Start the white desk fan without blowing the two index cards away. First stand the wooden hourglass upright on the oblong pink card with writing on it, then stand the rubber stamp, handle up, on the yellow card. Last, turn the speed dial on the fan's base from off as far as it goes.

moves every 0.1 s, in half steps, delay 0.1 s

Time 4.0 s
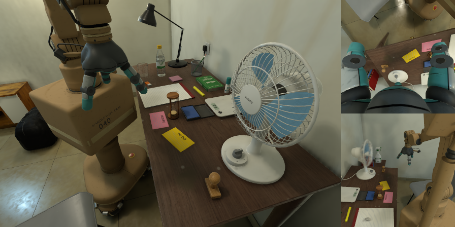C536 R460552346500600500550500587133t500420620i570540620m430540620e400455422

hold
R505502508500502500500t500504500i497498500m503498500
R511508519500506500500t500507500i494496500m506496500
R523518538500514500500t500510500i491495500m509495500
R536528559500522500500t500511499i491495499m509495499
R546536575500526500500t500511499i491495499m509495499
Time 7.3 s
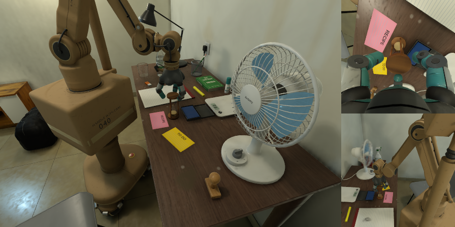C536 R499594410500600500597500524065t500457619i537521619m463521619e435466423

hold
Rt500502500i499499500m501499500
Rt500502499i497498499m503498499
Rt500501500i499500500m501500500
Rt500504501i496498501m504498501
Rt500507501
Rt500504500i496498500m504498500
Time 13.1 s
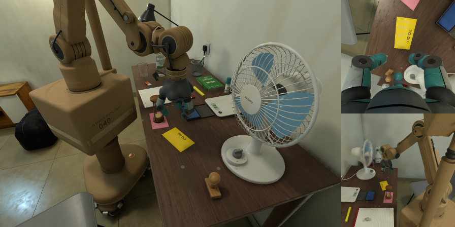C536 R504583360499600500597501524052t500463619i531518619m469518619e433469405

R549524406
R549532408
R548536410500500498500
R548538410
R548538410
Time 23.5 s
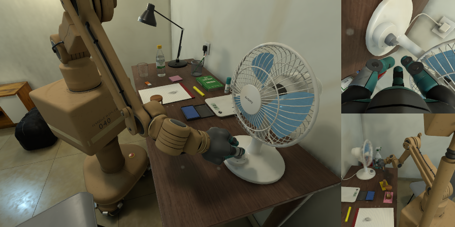C536 R545600333585549521547413512016t500481620i516509623m485509623e448505373

hold
hold
R508506503
R517512507
R527520508
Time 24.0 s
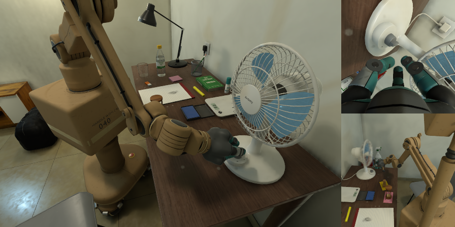C536 R546601333585549522547413512016t500481620i516509623m485509623e449505373

R529524510
R525520512
R515514513
R505506512
R497502510
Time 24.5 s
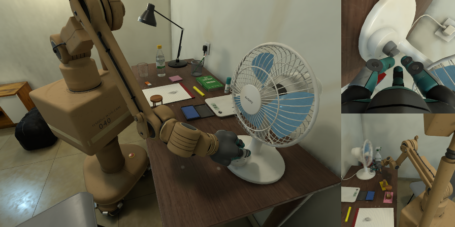C536 R552606336585549521547413512016t500481620i516509623m485509623e453510374

R491500511
R489500513
R491498513
R495498514
R497498514
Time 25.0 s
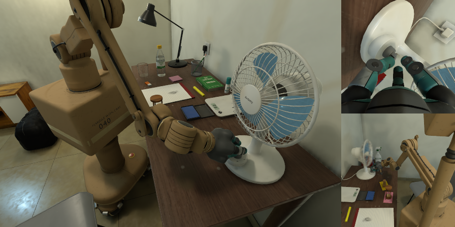C536 R550606339585549521547413512016t500481620i516509623m485509623e453509375

R497500514
R499500514
R503500514
R505498514
R507498512
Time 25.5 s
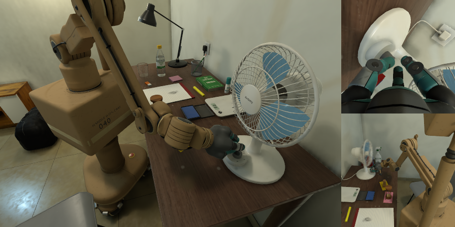C536 R550606343585549521547413512016t500481620i516509623m485509623e453508376

R507500508
R504500506
hold
hold
hold
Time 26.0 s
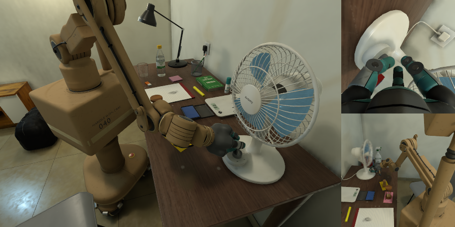C536 R551606344585549521547413512016t500481620i516509623m485509623e454507377

R504500502t500501500
R506500504
hold
hold
Rt500501499
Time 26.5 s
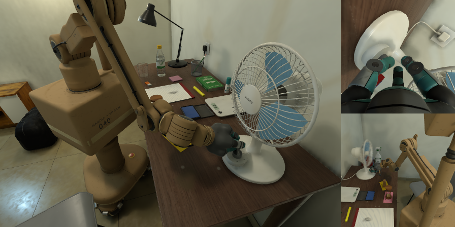C536 R551606344585549521548413512016t500481620i516509623m485509623e454507377

hold
hold
R502498500
R496494500
R480484497
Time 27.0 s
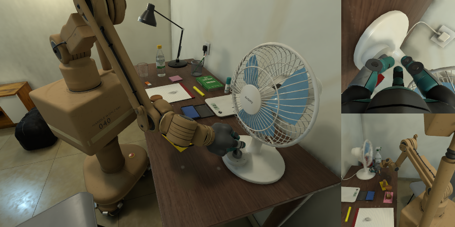C536 R551606345585549521548413512016t500481619i516509623m485509623e454507378

R459472493
R439460486t500496500i506503498m494504498
R422454480t500492500i509505498m491505498
R418452478t500489501i511506498m489507498
R422452480t500488500i512507498m487507498
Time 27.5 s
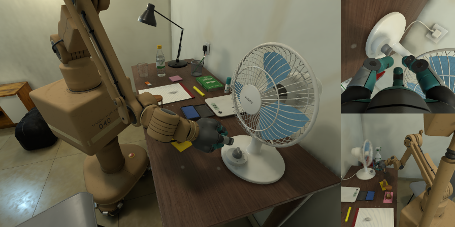C536 R537597341585549521547413512023t500477619i519511621m482510621e447498377

R443464486t500488500i511507499m488507499
R465480491t500488500i511507500m488507500
R486492495t500488500i512507500m488507500
Rt500488500i512507500m488507500
Rt500488500i511507500m488507500
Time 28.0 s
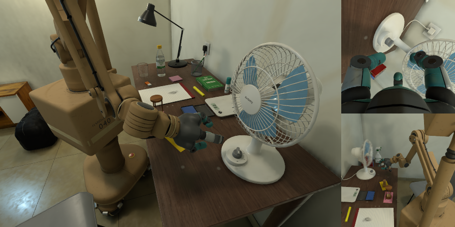C536 R526590338585549521547413512063t500457620i536521620m464521620e438490376

Rt500488500i511506500m489507500
Rt500488500i511506500m489506500
Rt500488500i511507500m489506500
Rt500488500i511507500m489506500
Rt500488500i511507500m489507500
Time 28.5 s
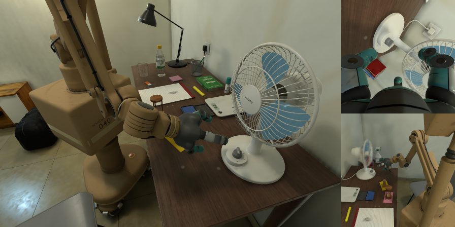C536 R526590338585549521547413512094t500441620i550529620m451529620e438490376

Rt500488500i511506500m489507500
Rt500488499i511506499m489506499
Rt500489499i511506499m489506499
Rt500491500i509505500m491505500
hold
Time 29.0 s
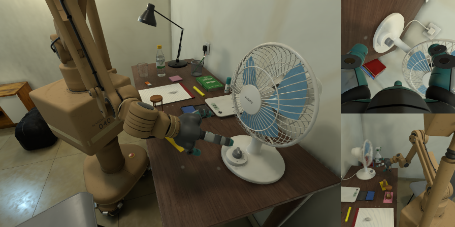C536 R526590338585549521547413512133t500422619i568539620m433539620e438490376

Ri502501500
hold
hold
hold
hold
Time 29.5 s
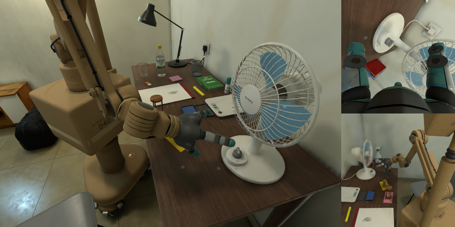C536 R526590338585549521547413512133t500420620i567539621m430540620e438490376

hold
hold
hold
hold
hold
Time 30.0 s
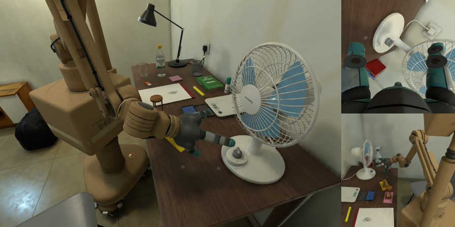C536 R526590338585549521547413512133t500420620i567539621m430540620e438490376

hold
hold
hold
hold
hold
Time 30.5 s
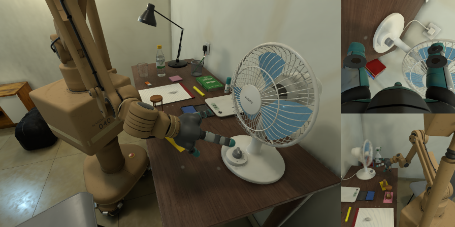C536 R526590338585549521547413512133t500420620i567539621m430540620e438490376

hold
hold
hold
hold
hold
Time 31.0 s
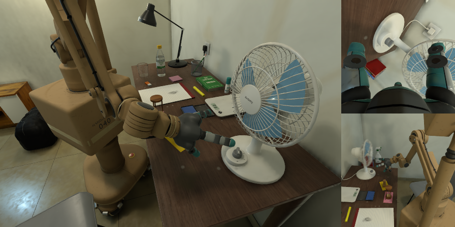C536 R526590338585549521547413512133t500420620i567539621m430540620e438490376

hold
hold
hold
hold
hold
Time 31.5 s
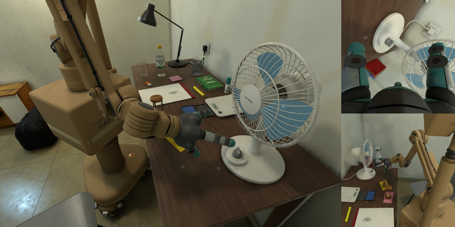C536 R526590338585549521547413512133t500420620i568539621m430540620e438490376

hold
hold
hold
hold
hold
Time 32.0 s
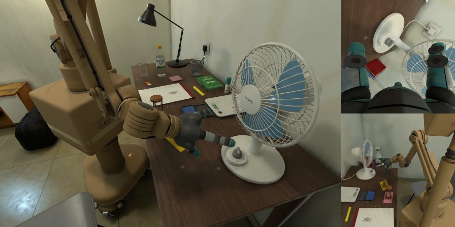C536 R526590338585549521547413512133t500420620i568539621m430540620e438490376

done
